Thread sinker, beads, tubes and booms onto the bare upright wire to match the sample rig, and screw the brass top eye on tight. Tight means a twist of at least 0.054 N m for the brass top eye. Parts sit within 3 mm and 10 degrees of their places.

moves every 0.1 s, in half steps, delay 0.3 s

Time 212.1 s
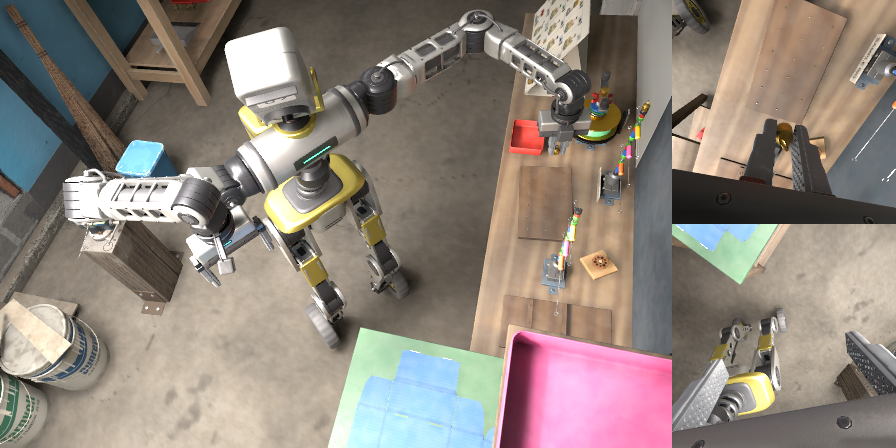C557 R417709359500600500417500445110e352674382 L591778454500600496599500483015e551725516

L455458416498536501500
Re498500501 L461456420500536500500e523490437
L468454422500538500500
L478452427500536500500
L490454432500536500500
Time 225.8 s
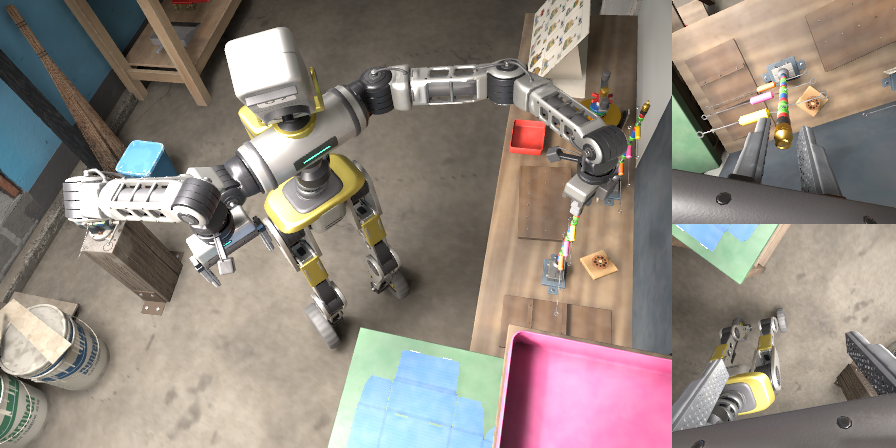C557 R417709359500600500417500445110e352674382 L591761404500600500575500566026e559720467

L500502500500398500500
L500500500500398500500
L500500500500398500500
L500500500500398500500
L500500500500398500500
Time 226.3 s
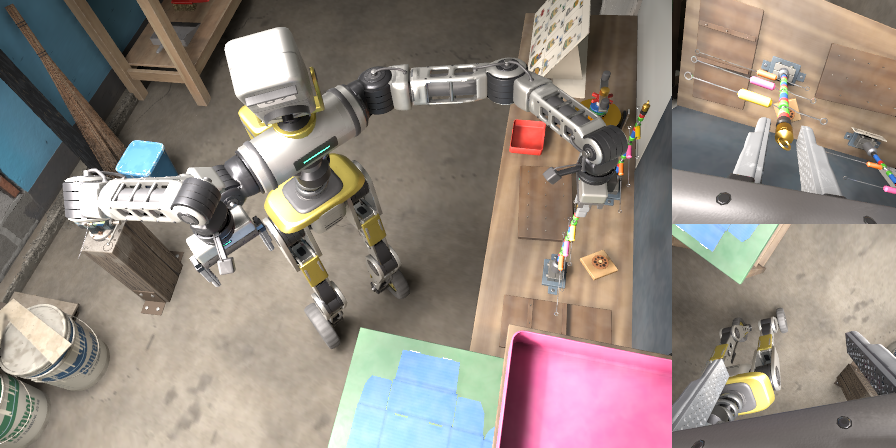C557 R417709359500600500417500445110e352674382 L591762404500600500501500600026e559720467

L500500500500396500500
L500500500500396500500
L500500500500398500500
L500500500500398500500
L500500500500398500500
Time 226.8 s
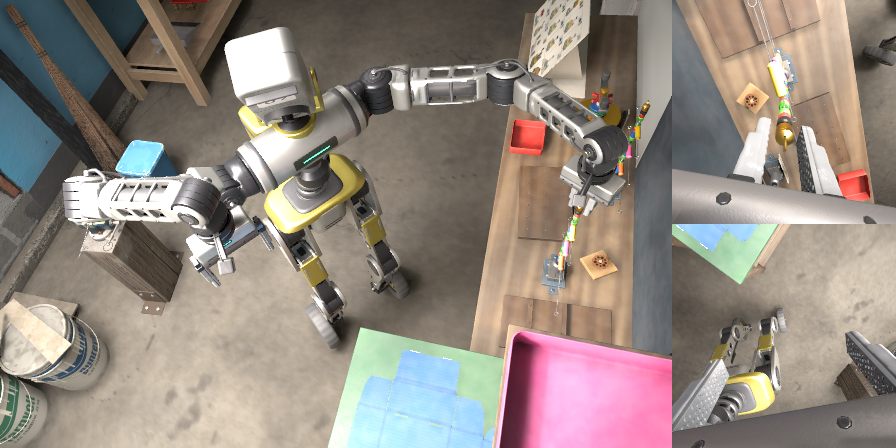C557 R417709359500600500417500445110e352674382 L591761404500600500419500559026e559720466

L500500500500398500500
L500500500500398500500
L500500500500398500500e499492504
L500500500500398500500
L500500500500398500500
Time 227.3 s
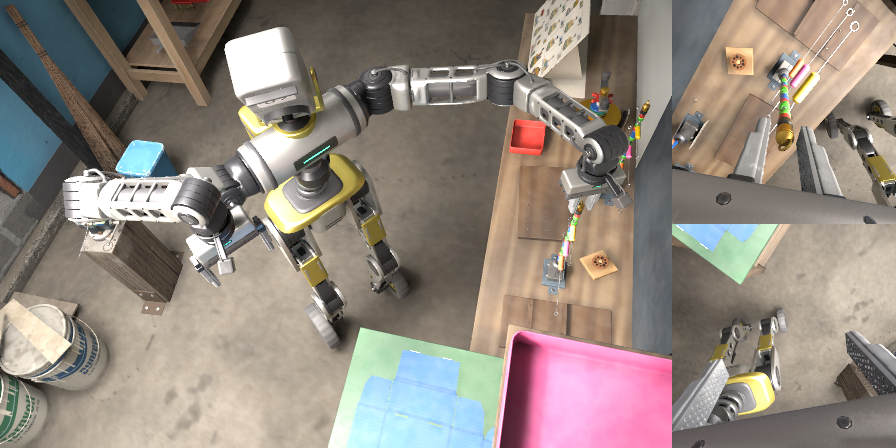C557 R417709359500600500417500445110e352674382 L591762404499600500405499470026e559721466

L500500500500398500500
L500500500500398500500
L500500500500396500500
L500500500500396500500
L500500500500398500500
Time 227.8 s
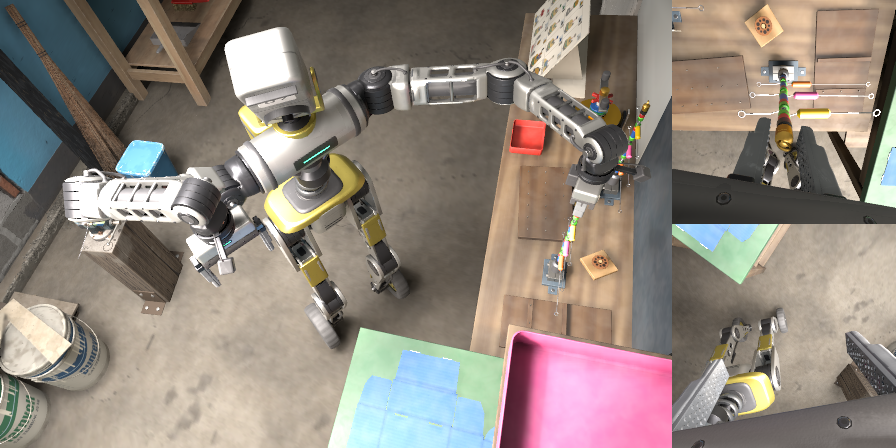C557 R417709359500600500417500445110e352674382 L591762404500600499469499405026e559720467

L500500500500398500500
L500500500500398500500
L500500500500398500500
L500500500500398500500
L500500500500404500500
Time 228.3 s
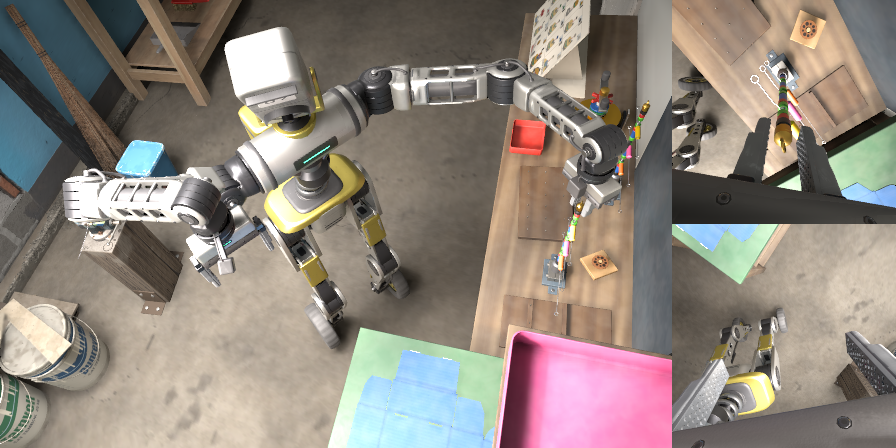C557 R417709359500600500417500445110e352674382 L591761404500600499559499419026e559721467

L500500500501440502500
L500500500501478502500
L500500500500496500500
L500500500500500500495
hold
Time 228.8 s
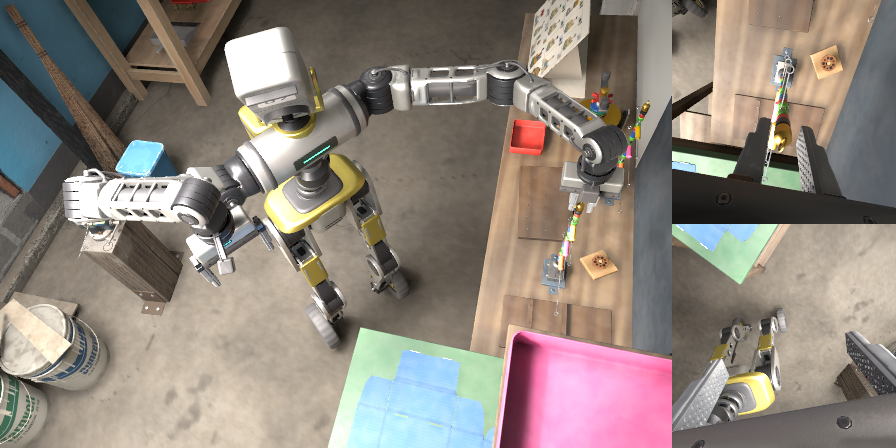C557 R417709359500600500417500445110e352674382 L591762404500600500596500471026e559721467

L500500500500500500495
hold
L500500500500500500495
hold
L502500499500508500500
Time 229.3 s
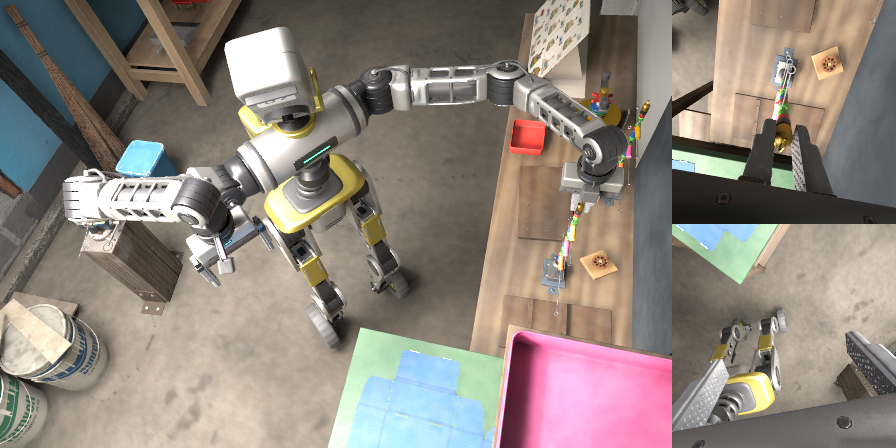C557 R417709359500600500417500445110e352674382 L591762404500600500596500471016e559721467

L502500499500542500500
L502500499500580500495
L502500499500600500500
L500500500499602498500
L500500500499602498500
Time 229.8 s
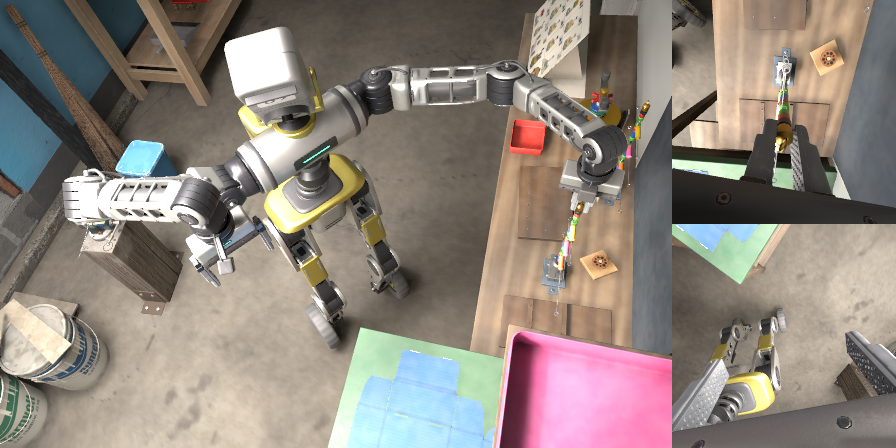C557 R417709359500600500417500445110e352674382 L591762404500600500583500444015e559721467

L500500500500602500500
L500500500500602500500
L500500500500604500500
L500500500500604500504
L500500500500602500500
